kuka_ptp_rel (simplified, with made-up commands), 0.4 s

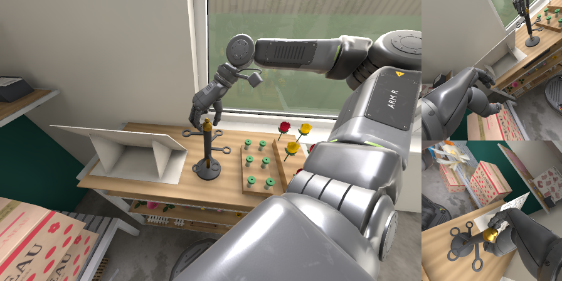R joints -33 113 41 114 136 -61 -47, 357 -248 284, -1 -1 -100, 22 98 -1, 37, tips 15 21 124, 24 73 125, 6 72 125, -10 40 64, -21 39 58. L joints 132 82 -89 118 119 -86 0, 312 299 402, 0 0 -100, -71 71 0, 46, tips 15 -16 124, 24 -77 126, 6 -77 125, -10 -40 66, -22 -39 60. Torso joints 378. Base. Head -35 47. Camera 56 -47 590, 56 -40 -73, -58 -82 0

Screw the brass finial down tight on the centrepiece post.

R: PTP_REL {A1 -13.30, A2 11.83, A3 8.79, A4 -13.97, A5 10.60, A6 -22.67, A7 -40.42}
R: SET_ring({ring_x 0.1, ring_y 0.1, ring_z 1.0})
R: SET_little({little_x -0.3, little_y -0.3, little_z 1.3})
L: GRIP(46.2)
